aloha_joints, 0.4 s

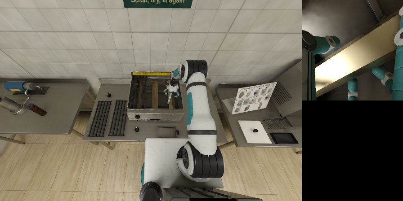R joints 0 66 77 0 37 90, 677 -4 137, 0 -1 -100, 0 -100 1, 71, tips 0 -44 146, 104 -36 137, 25 35 146, -25 35 146, -106 -36 135. Torso joints 871. Base. Camera 14 188 1044, 54 0 -84, 1 -100 0
[0.007, 1.147, 1.342, -0.009, 0.650, 1.568, 0.45, 0.000, -0.044, 0.146, 0.104, -0.036, 0.137, 0.025, 0.035, 0.146, -0.025, 0.035, 0.146, -0.106, -0.036, 0.135, 0.871, 0.000, 0.000, 0.000]

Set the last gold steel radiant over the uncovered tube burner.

[0.006, 1.076, 1.387, -0.012, 0.677, 1.571, 0.48, 0.000, -0.046, 0.147, 0.114, -0.036, 0.129, 0.028, 0.037, 0.147, -0.027, 0.037, 0.147, -0.113, -0.037, 0.129, 0.871, 0.000, 0.000, 0.000]
